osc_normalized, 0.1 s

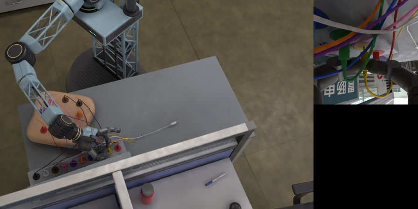R 552 645 130, -42 60 -68, -86 -51 8, 5, tips 0 -17 158, 30 105 172, 0 12 160, -30 95 176. Base. Camera 952 1186 1811, -39 -28 -88, -67 74 6

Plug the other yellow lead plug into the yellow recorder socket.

[0.000, -0.007, -0.013, -0.013, -0.001, 0.000, 1.00, 0.000, 0.000, 0.000, 0.000, 0.000, 0.000, 0.000, 0.000, 0.000, 0.000, 0.000, 0.000, 0.000, 0.000, 0.000]
